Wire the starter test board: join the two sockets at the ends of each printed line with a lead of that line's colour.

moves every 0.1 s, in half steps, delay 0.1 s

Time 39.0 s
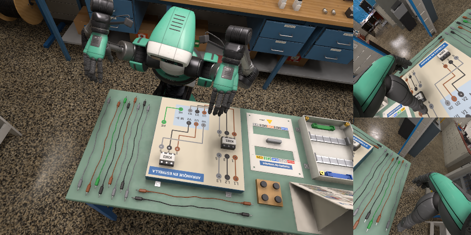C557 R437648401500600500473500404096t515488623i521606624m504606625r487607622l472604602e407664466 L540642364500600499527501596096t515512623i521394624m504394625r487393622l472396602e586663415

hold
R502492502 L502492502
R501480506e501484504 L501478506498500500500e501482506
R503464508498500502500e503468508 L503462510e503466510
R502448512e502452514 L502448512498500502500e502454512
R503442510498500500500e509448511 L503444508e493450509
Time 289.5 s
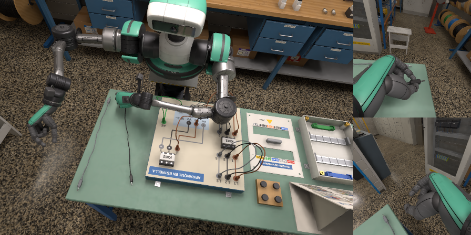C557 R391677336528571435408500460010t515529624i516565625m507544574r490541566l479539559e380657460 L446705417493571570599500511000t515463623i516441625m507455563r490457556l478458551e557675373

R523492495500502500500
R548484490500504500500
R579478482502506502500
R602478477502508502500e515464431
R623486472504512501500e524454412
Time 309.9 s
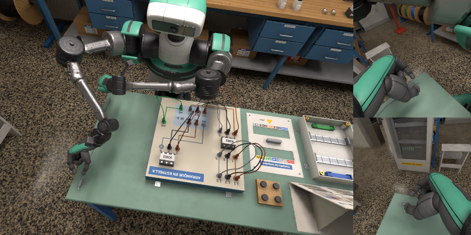C557 R416703314492573432401502514010t515529624i515565625m507543574r490540566l478539560e404641412 L434690413510588546593508465010t515471624i515435625m506456574r490460566l479461559e534644379

R501540492495496505500e502526488 L461574487545438480500e502568486
R502528498498498502500e497524494 L469572488539450483500e503562490
R502516500e494522499 L481562493524468489500e501544496
R500508500e496514499 L488548496511484495500
R500504500 L494538501
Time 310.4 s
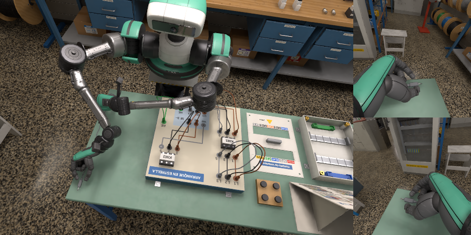C557 R416709313492571430401500512010t515529624i515565625m507543574r490540566l478539560e403646410 L427705412499571571600500501010t515471624i515435625m506456574r490460566l479461559e534658377

L498528500
L500514500
R500500502
hold
hold
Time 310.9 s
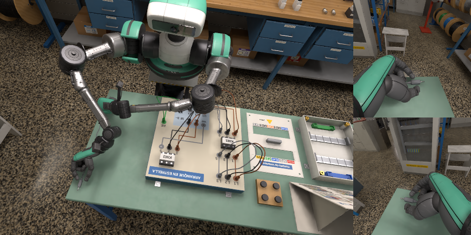C557 R416710313492571430401500512010t515529624i515565625m507543574r490540566l478539560e403646410 L426709411498571571600500502010t515471624i515435625m506456574r490460566l479461559e533660378

hold
R489510492500498502500 L491508509
R480518487 L482518514
R481526489500498500500 L480524515e481526508
R491522495500498500500 L487524508e489528505
R496520497 L496520503e496524503
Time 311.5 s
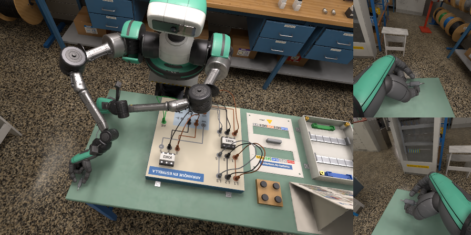C557 R413714311492571430401500511010t515529624i515565625m507543574r490540566l478539560e403649410 L423713414499571570600500502010t515471624i515435625m506456574r490460566l479461559e530664379

R500514500 L500514502e500516502
hold
R500504502 L500504502
Ri500499500
Rt500505499i501494499m500500499r500500499l501500498
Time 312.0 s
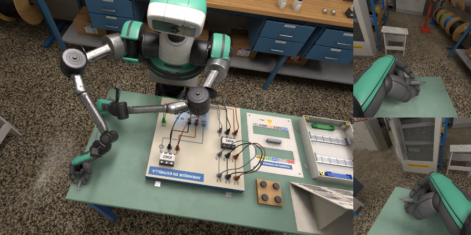C557 R412716311492571430401500511009t516529624i515565625m507543574r490540566l478539560e403650409 L423716414498571570600500502010t515471624i515435625m506456574r490460566l479461559e530666379

Rt500506499i501493499m500500497r500500497l501500497 Lt500499500i500501500
Rt500507498i501494498 Lt500494499i500505499m500500499r500500499l500500499
Rt500507498i501494498m500500497r500500497l501500497 Li501506499m500500497r500500497l500500497
Rt500503499i500498499m500500497r500500497 Lt500494499
Rt500502500m500500497l500500498 Lt500495499i501505499m500500497r500500497l501500497
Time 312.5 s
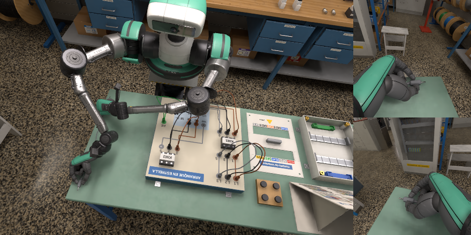C557 R412716311492571430401500511001t516535623i516559624m507544570r490540562l479539556e403650409 L423716414498571570600500502003t516466623i516440624m506456572r490460563l479461557e530666379

Ri500498500m500500497r500500497l500500498 Lt500497499i500503499m500500497r500500497l501499498
Rm500500497l500501498 Lt500497499m500500497l501499498
Rt500503499i500496499m500500497r500501498 Lt500496499i500503499m500500497r500499497l500499498
Rt500504499i501495499l500501498 Lm500500497l500500498
Rm500501498r500501499 Li500504499m500500497l500499498
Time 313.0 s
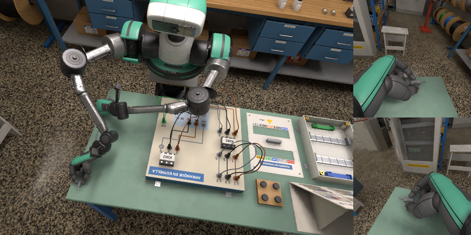C557 R412716311492571430401500511001t516535623i516558624m507544565r490541559l479540553e403650409 L423716414498571570600500502001t516465623i516441624m507456567r490459559l479460554e530666379

Rt500505499r500501498l500501499 Lt500496499m500500497r499499498
Rt500506499i500495499l500501499 L500496500t500495499l500499499
Ri501494498m500500499 L502478498i501505499
R500496500t501507498i501493498r499501499 L507456495t500494499m500499499r500499499l500500499
R502480502i501492498l500500499 L520428487496502501500t500494498i501506498m500499499r500499499
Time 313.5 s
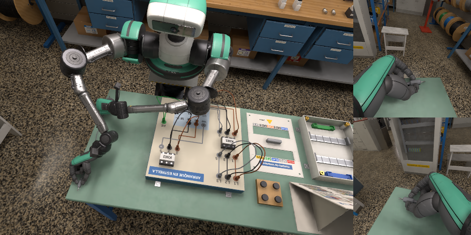C557 R412716311492571430401500511001t516535624i516558625m507545564r490542557l478541552e403650409 L423712414498571570600500502001t515464624i516441625m507456564r490458558l478459552e531664379

R505458505t501508498 L535408476491506505500t501493498i501507498r500499498
R512436514503506494500i501492497m500501499r500501499 L555396463485510510500t501492498i501508498m500500499r500499499
R521422525504512486500t501509498i502491497 L569396455480514513500t501491497i501509497r500499499e570422489
R535420539507522475500t501510497i502490496 L580400446474516517500t501489497i502511497e580426492
R544422548511532465500t501512496i502489496 L586406445471518518500t501488496i502512496e585444495
